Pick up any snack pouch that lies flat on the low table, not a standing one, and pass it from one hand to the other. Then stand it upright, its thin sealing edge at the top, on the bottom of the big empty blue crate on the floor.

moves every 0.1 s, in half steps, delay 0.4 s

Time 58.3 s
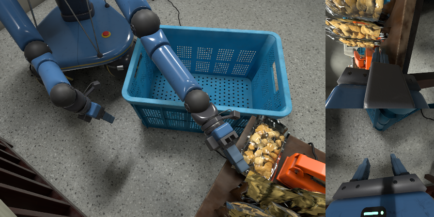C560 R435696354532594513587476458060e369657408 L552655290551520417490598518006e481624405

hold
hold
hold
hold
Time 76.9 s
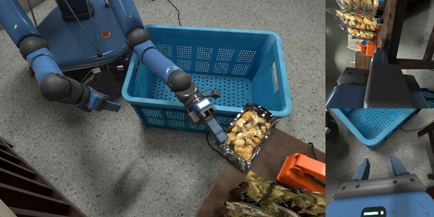C560 R448670355545585528574482435060e376644399 L541656312554516417491599513002e468661427

hold
hold
hold
hold
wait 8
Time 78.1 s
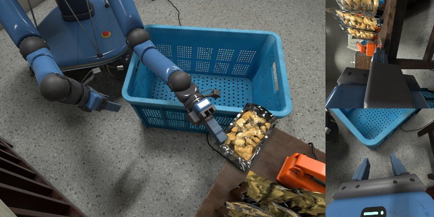C560 R448670355545585528574482435060e376644399 L541656312554516417491599513002e468661427

hold
hold
hold
hold
hold
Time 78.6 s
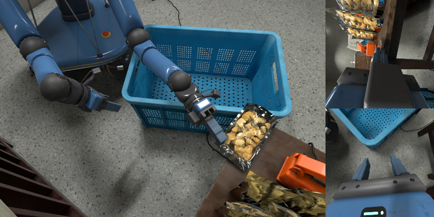C560 R448670355545585528574482435060e376644399 L541656312554516417491599513002e468661427

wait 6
L498500498500508500500
L498500498500518500500
L498500498500524500500
L499500496500526500500
L497498495500526500500
L496498497500526500500
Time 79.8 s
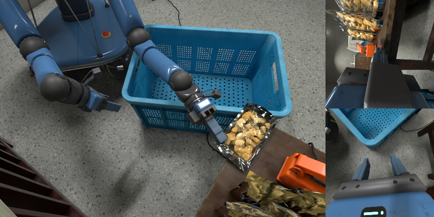C560 R448670355545585528574482435060e376644399 L541656312548516414492599514002e469661428

L496498497500524500500
L498498498500518500500
L498498498500510500500
hold
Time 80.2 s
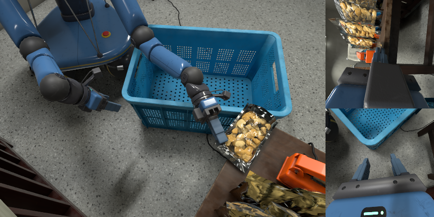C560 R448670355545585528574482435060e376644399 L540656311531516406495599515002e474659429

hold
hold
hold
hold
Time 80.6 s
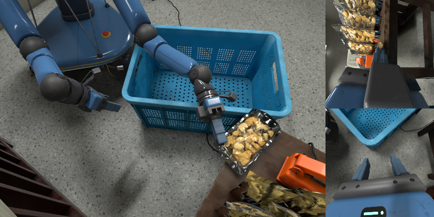C560 R448670355545585528574482435060e376644399 L540656310523516404496599515002e477657428

hold
hold
hold
hold
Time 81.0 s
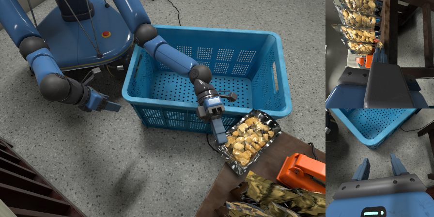C560 R448670355545585528574482435060e376644399 L540655310523516404496599515002e477657428

hold
hold
hold
hold
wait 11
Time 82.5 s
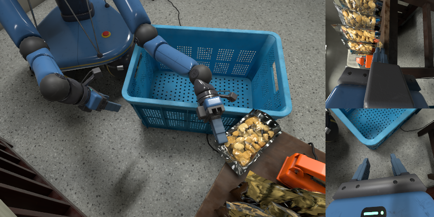C560 R448670355545585528574482435060e376644399 L540655310523516404496599515002e477657428

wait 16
L502500498
L507500497500500500540
L507498497500500498540
L502500498500500498540
L500500500500500500540
L500500500500500502537
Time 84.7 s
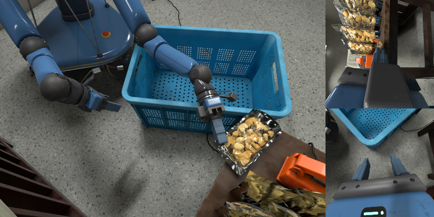C560 R448670355545585528574482435060e376644399 L540656310523516404496599515002e477656428

hold
hold
hold
hold
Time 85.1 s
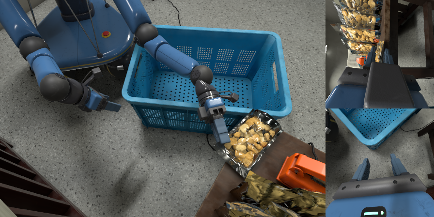C560 R448670355545585528574482435060e376644399 L541656310523516404497599515040e477656428

L500500502500490498500
L499502504500480498500
L499506506500474500500
L501504508500470500500
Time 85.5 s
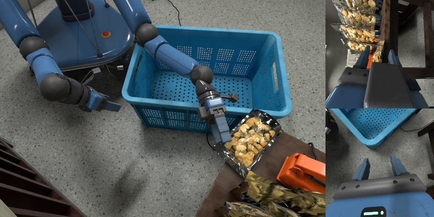C560 R448670355545585528574482435060e376644399 L541656310523516404496599515056e478656428

L499502508500472500500
L499500506498476500500
hold
L500500502500496500500
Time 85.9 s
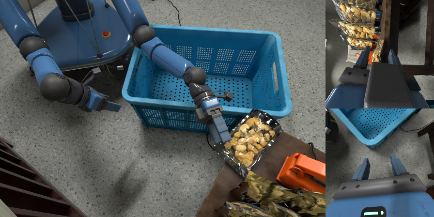C560 R448670355545585528574482435060e376644399 L541657311537516409494599515056e472660428

hold
hold
hold
L506498489500498500500
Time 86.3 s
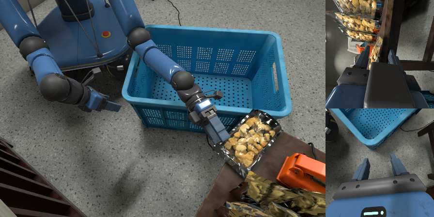C560 R448670355545585528574482435060e376644399 L541657312549515414493599513056e469661428

L512498478500496500500
L515498472500496500500
L514500474500496500500
L512500476500496500500
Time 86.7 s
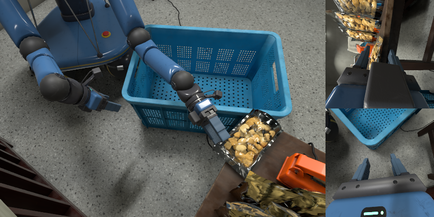C560 R448670355545585528574482435060e376644399 L541657311550516415492599514056e469660427

L509498479500496500500
L506498489
hold
L503500496
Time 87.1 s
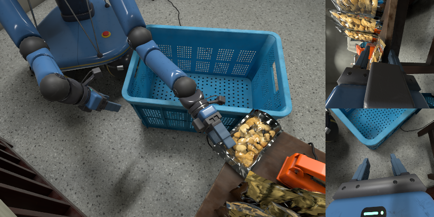C560 R448670355545585528574482435060e376644399 L544657305553515416492599513056e471654422

hold
L500498500
hold
hold
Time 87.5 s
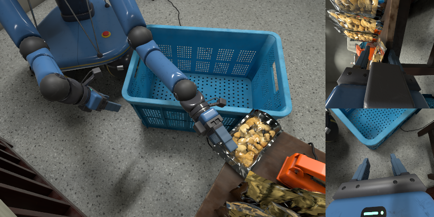C560 R448670355545585528574482435060e376644399 L545657304554516417492599513056e472653420

L497494504
L495490507500500500460
L497492506500500500460
L500498502500500500460
L500500500
L500500500500500500460
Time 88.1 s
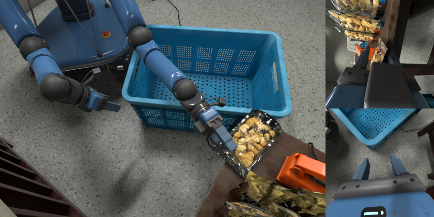C560 R448670355545585528574482435060e376644399 L545656304554516417492599513056e472653421

L500498500500500500468
hold
hold
hold
